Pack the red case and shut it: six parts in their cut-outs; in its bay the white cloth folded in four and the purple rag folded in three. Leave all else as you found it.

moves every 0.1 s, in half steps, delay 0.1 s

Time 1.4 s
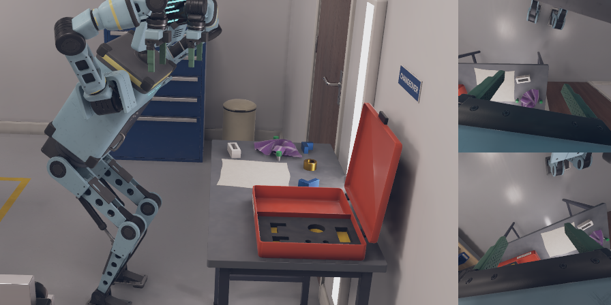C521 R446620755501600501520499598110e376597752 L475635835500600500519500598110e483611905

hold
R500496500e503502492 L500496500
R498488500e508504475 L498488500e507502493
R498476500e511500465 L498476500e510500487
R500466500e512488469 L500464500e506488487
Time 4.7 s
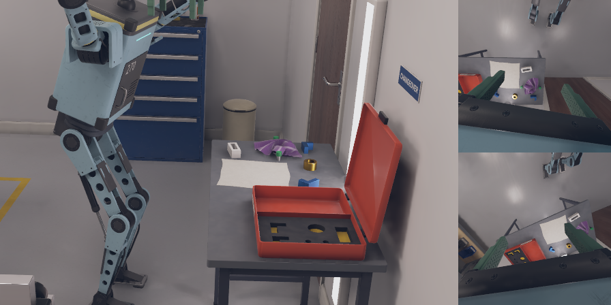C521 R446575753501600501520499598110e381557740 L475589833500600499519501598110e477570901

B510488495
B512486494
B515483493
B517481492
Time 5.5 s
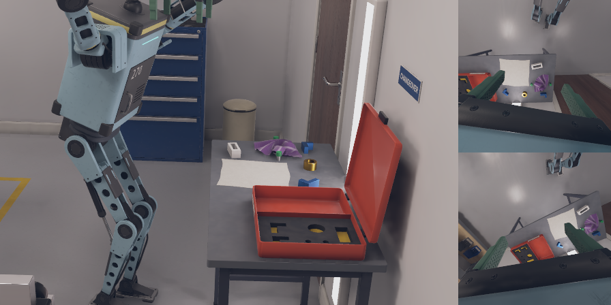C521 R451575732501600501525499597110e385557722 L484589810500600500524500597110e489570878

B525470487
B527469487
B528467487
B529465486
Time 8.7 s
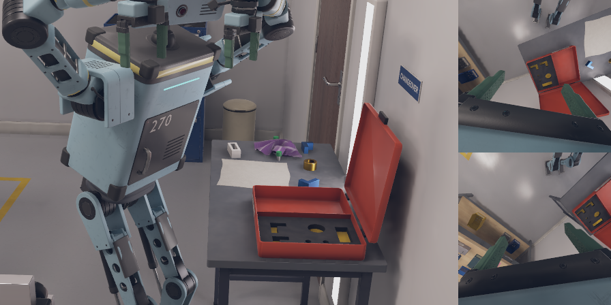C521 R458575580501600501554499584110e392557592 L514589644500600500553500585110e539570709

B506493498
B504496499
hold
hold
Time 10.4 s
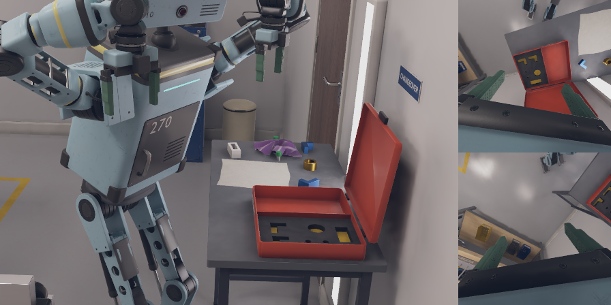C521 R452605573501600500572499569110e378576582 L538604667499600499544501590110e556572743

R476606483500524500500e465556489 L571558599500488500500e528550607
R474606482500524500500e467566487 L563558602500488500500e517552609
R476606483500522500500e472570486 L556562605502486500500e509556608
R476606483500522502500e474548498 L550562604502486498500e499558607
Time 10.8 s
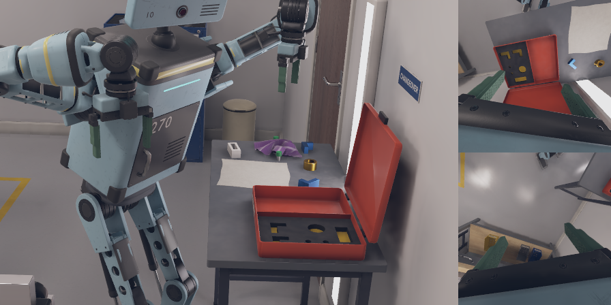C521 R447629569501600501584499555110e371590579 L553618689499600499536501593110e560584767

R476602483498522502500e476514513 L544558605500488498500e487556607
R476606485500524502500 L535564610500488500500e477564608
R476604485500524500500 L529564613500486500500e465564606
R474608482500524500500 L521568614502486500500e456566601
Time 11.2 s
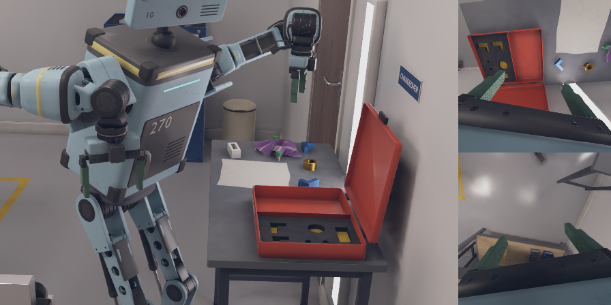C521 R443652565501600501592499539110e367592581 L562631713500600499526501597110e555598791

R474608482498524502500 L513566613502486500500e442566601
R476608483500522502500 L501568613502486500500
R476608483500522500500 L492566614500486500500
R476606483498524500500 L484566615500486500500
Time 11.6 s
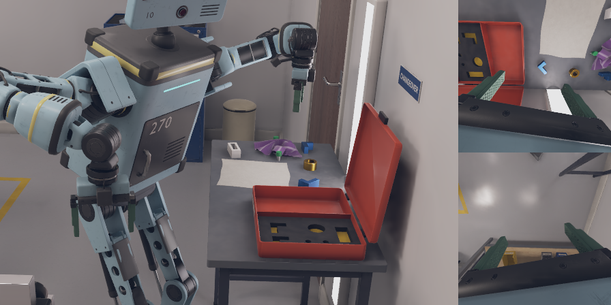C521 R438676561500600501597500523110e368594579 L563646738500600500516500599110e540613812

R476602485498522500500 L476566614500486500500
R485566490500514500500 L466564612502486500500
R495522495 L459564609502486500500e363542556
L451564606500486500500e348512550
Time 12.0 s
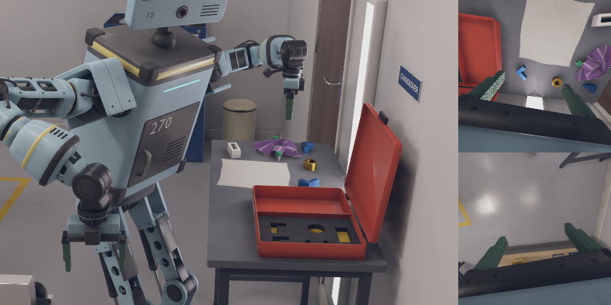C521 R435693559500600501600500509110e370599577 L557660763500600500505500600110e513626827

L445560607500486500500e344508533
L439558603500488498500e343514515
L432560598500488500500e349504497
L428556595500488500500e350482487
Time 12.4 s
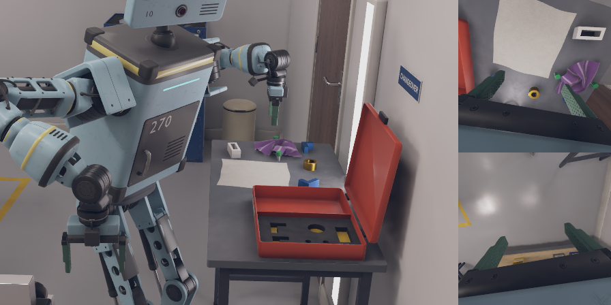C521 R434693559500600501600500509110e370599577 L545674786500600499496501600110e479627831

L427554593500488500500e364464477
L444538567500490500500e412436482
L467520538502494500500e467400489
L481512522e505368491
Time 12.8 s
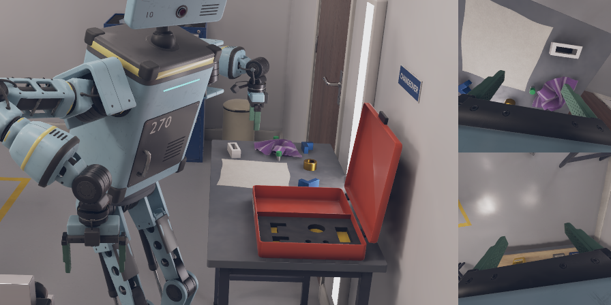C521 R434693559500600500600500509110e370598577 L531683803500600499488501599110e459613828

L483512520500498500500e524360485
L481512522500496500500e533374480
L479512521500496500500e535400479
L479512521500496500500e531424478
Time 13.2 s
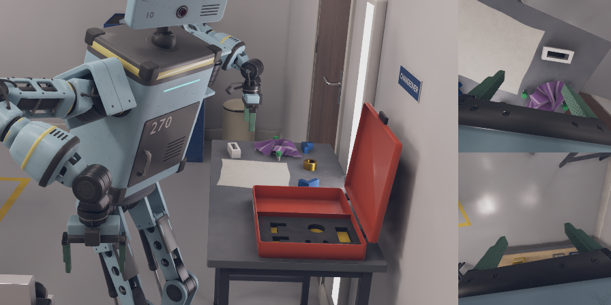C521 R435693559500600500600500509110e370598577 L527686808500600500487500599110e466587824

L481512522e525444481
L472526530500496500500e530454484
L453548548500492500500e548458486
L453564550e569474497
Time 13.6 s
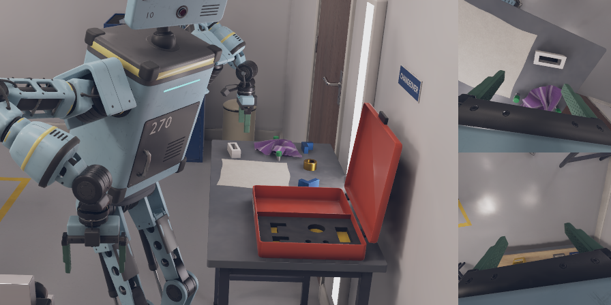C521 R434693559500600500600500509110e370598577 L521691814500600500484500599110e474576820

L474566531500498498500e584498507
L490550511e569510510
L498524502
hold
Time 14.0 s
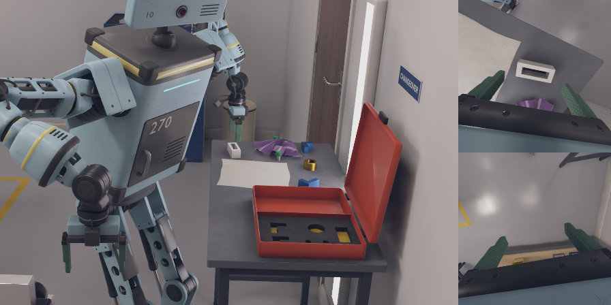C521 R435693559500600500600500509110e370598577 L515703819500600500482500598110e487576822

hold
hold
L500528502500498500500e533516507
L498554502e544540518
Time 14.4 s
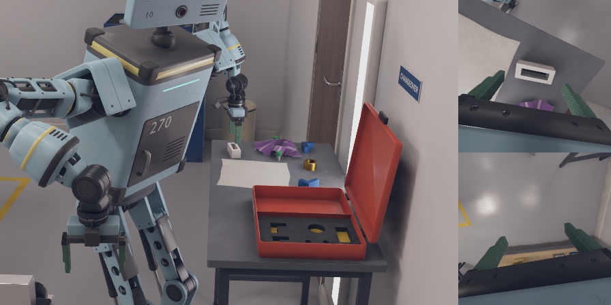C521 R434693559500600500600500509110e370598577 L515704820501600500482500598110e489578822

L498556500
L500542500
L500524500
hold
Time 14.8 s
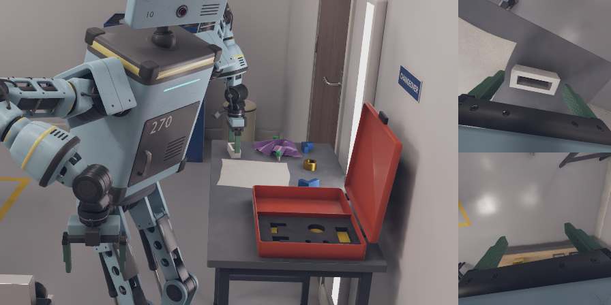C521 R435693559500600500600500509110e370598577 L515715820500600500481500598110e493586826

hold
hold
L500500500500500500460
L500500500500500500460
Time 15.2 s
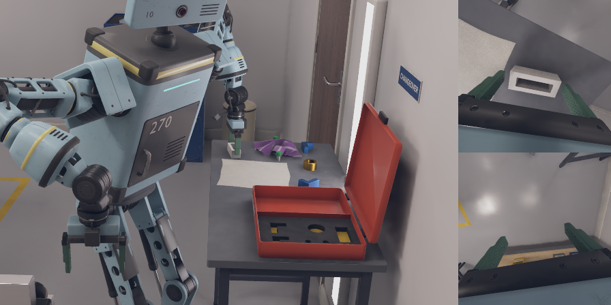C521 R435693559500600500600500509110e370598577 L515715820500600500481500598103e493586826

L500500500500500500460
L500500500500500500460
L500500500500500500490
L500500500500500500490
L500474500500500500490
